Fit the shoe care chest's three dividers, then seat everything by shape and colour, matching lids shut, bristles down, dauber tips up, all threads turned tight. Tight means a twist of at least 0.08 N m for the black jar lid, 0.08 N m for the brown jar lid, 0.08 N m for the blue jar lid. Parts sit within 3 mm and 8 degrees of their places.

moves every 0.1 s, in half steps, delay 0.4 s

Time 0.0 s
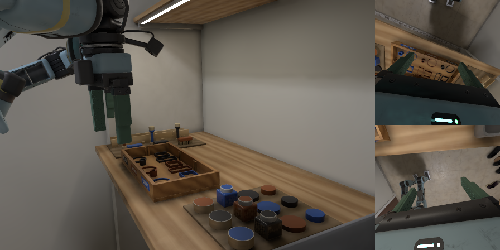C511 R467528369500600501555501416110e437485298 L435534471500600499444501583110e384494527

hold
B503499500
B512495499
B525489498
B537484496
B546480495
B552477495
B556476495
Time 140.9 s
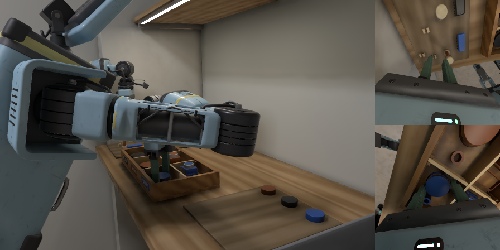C511 R477584459499600500534501594066e523534397 L432554575500600500497500400024e355507573

R500492500
R500484500
R500484500
R500490500
hold
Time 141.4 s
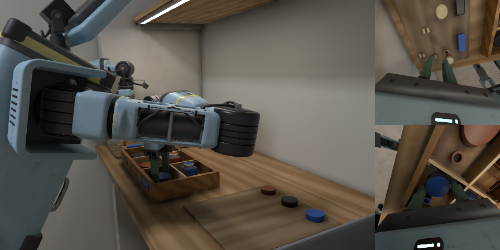C511 R477583459499600500534501594062e523534397 L432554575500600500497500400024e355507573

hold
hold
R500500500500500500474
hold
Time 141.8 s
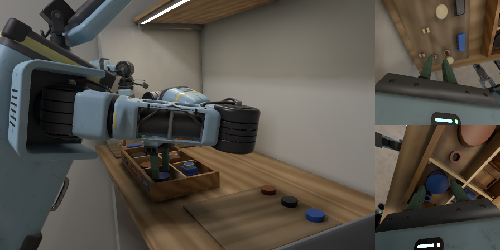C511 R477580459499600500534501594062e523532398 L432554575500600500497500400024e355507573

hold
hold
R500504500
R498510501
R498514501
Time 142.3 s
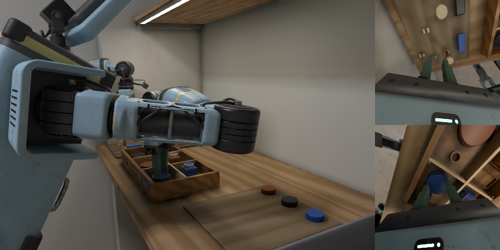C511 R477580459499600500534501594041e523532398 L432554575500600500497500400024e355507573

R500514500
R500518500
R500522500
R499522498
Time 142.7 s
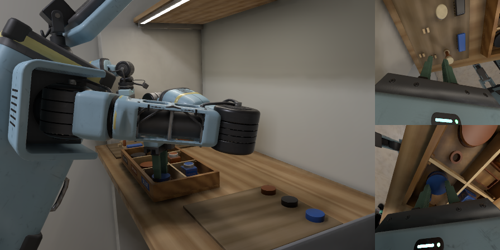C511 R477581459499600500534501594036e523533398 L432554575500600500497500400024e355507573

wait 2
R500482500
R502462499500500500500
R509440496
R521428488
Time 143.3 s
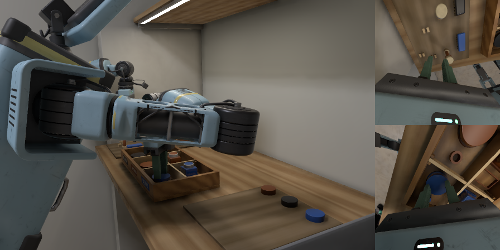C511 R477582459499600500534500594036e523533397 L432554575500600500497500400024e355507573

R545440478500498500500
R567464469
R583488461500498500500
R593504457500496500500
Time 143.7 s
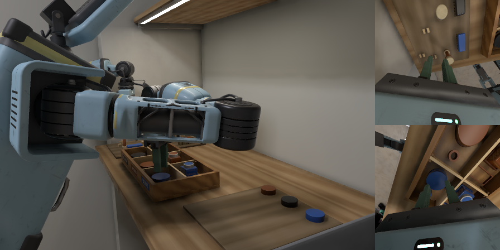C511 R478574459499600500534500594036e524529397 L432554575500600500497500400024e355507573

R597512456e486498415
R597512456498498501500e485496422
R597512456498496501500e483498436
R597514456
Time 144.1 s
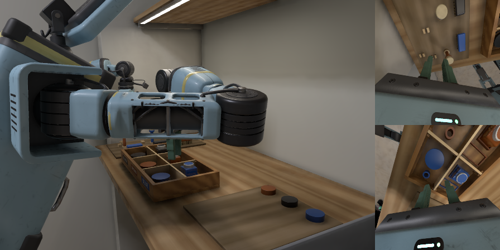C511 R491566453499600501533500594036e524525384 L432554575500600500497500400024e355507573

R597512456499498498500
R597512456501496497500
R597512458
R595512458500498500500
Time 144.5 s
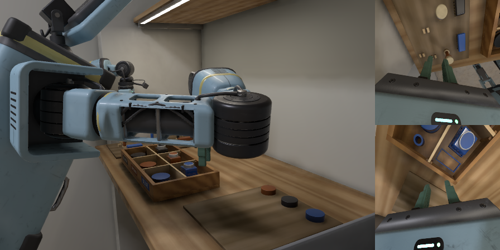C511 R512568443498600500531500595036e521525367 L432554575500600500497500400024e355507573

R595512458499496498500
R595516457499496498500
R585524460e499500498
R575530466500498500500e501502504
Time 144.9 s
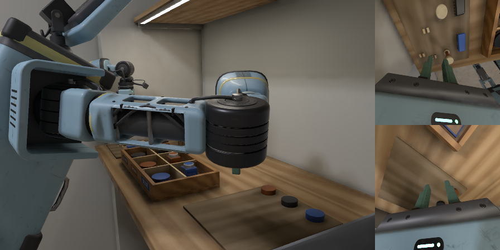C511 R534571433499600500528500596036e518525358 L432554575500600500497500400024e355507573

R550528480e503504507
R524522491
R511514496
R506508498
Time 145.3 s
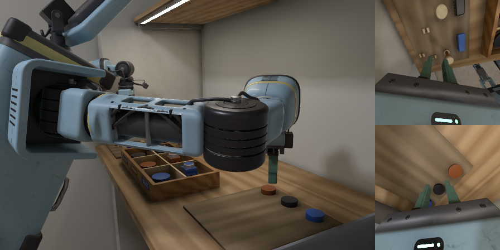C511 R554575424499600500526500596036e517526357 L432554575500600500497500400024e355507573

hold
hold
hold
hold
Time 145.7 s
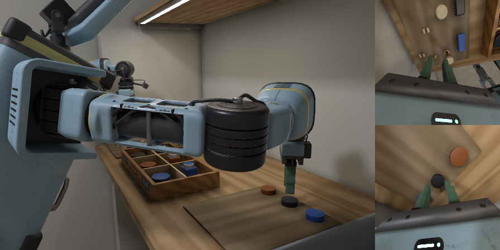C511 R562580421499600500526500597036e517526358 L432554575500600500497500400024e355507573

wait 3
R500500500500500500518
R500502500
R500514500
R500526500
R501532502
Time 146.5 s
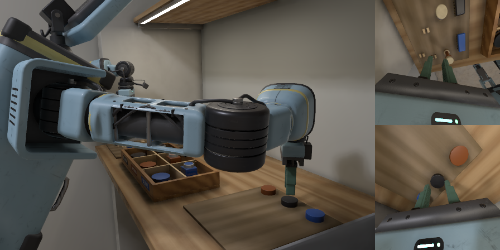C511 R562580421499600500526500597036e517527358 L432554575500600500497500400024e355507573

R500532500
R500524500
R500512500
R500504500
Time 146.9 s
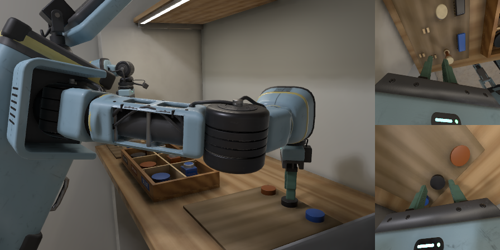C511 R562583421499600500526500597054e517527358 L432554575500600500497500400024e355507573

hold
hold
hold
R500500500500500500481
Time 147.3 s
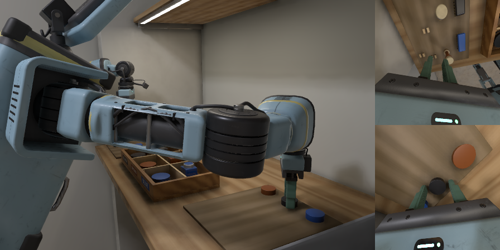C511 R562588421499600500526500597054e517529358 L432554575500600500497500400024e355507573

hold
hold
hold
hold
hold
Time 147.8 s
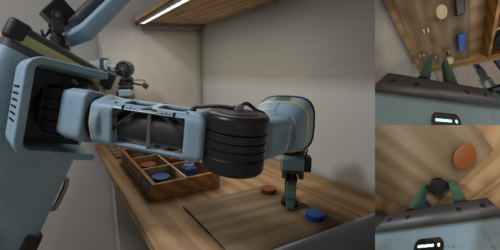C511 R562588421499600500526500597047e517529358 L432554575500600500497500400024e355507573

R497484503500498500500
R493468509500496500500
R480456525500490500500
R464452544500480500500
R447462562500472500500
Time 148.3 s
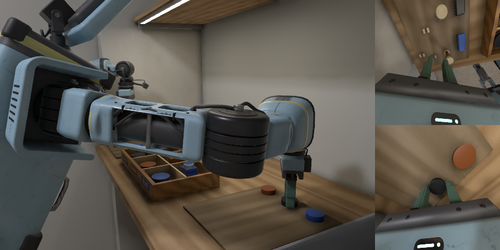C511 R562588421499600500526500597040e517529358 L432554575500600500497500400024e355507573

R435478575498466501500e515494539
R431486583498464501500e518496551
R430490585500464500500e517498554
R430492585503464501500
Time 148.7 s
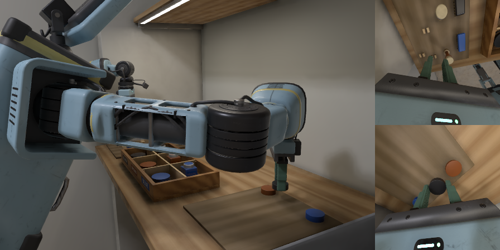C511 R556578428500600500515500599040e518527360 L432554575500600500497500400024e355507573

R430490585501462502500
R430490583500462500500
R430492583500462500500
R430490585500464500500e504498582
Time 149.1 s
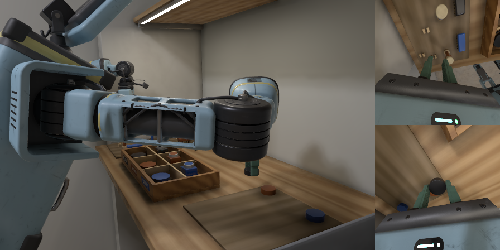C511 R541575446500600499487501599040e522527370 L432554575500600500497500400024e355507573

R432490585500464500500e500492584
R430492585501462502500
R430492583501464502500
R430490585502464499500
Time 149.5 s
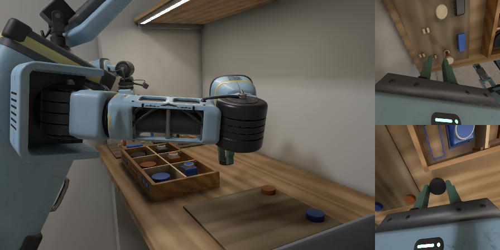C511 R525573465500600499459501591040e524528386 L432554575500600500497500400024e355507573

R430490585502462499500
R428490584500462500500e471488595
R430490583500464500500e465486591
R430492585503464501500e458486591
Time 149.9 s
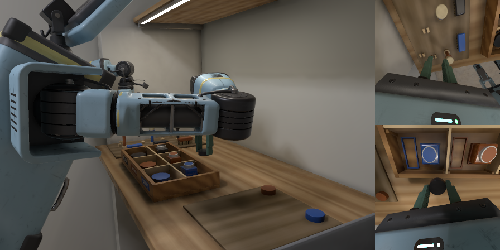C511 R510571483499600499436500577040e523527406 L432554575500600500497500400024e355507573

R430492585503462501500
R430492583500462500500
R430492583500464500500
R436506577502468499500
